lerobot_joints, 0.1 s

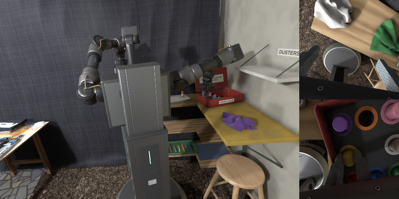R joints 30 115 -47 120 -60 9 110, 280 -611 66, 14 0 -99, -3 -100 0, 21. L joints 134 -8 -123 64 -77 56 156, 554 24 294, 0 0 -100, 0 -100 0, 110. Torso joints 596. Base. Camera -802 112 548, 91 -20 -36, -25 -97 -8
{"right_j1.pos": 30.1, "right_j2.pos": 114.6, "right_j3.pos": -47.0, "right_j4.pos": 120.1, "right_j5.pos": -59.6, "right_j6.pos": 8.7, "right_j7.pos": 109.6, "right_grip.pos": 20, "left_j1.pos": 134.4, "left_j2.pos": -8.2, "left_j3.pos": -122.7, "left_j4.pos": 64.3, "left_j5.pos": -77.1, "left_j6.pos": 55.9, "left_j7.pos": 155.7, "left_grip.pos": 100, "t1.pos": 596.3, "forward.pos": 0.0, "left.pos": 0.0, "turn_left.pos": 0.0}

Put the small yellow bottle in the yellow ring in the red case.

{"right_j1.pos": 30.1, "right_j2.pos": 114.6, "right_j3.pos": -46.8, "right_j4.pos": 120.2, "right_j5.pos": -59.7, "right_j6.pos": 8.8, "right_j7.pos": 109.8, "right_grip.pos": 33, "left_j1.pos": 134.4, "left_j2.pos": -8.2, "left_j3.pos": -122.7, "left_j4.pos": 64.3, "left_j5.pos": -77.1, "left_j6.pos": 55.9, "left_j7.pos": 155.7, "left_grip.pos": 100, "t1.pos": 596.3, "forward.pos": 0.0, "left.pos": 0.2, "turn_left.pos": 0.0}
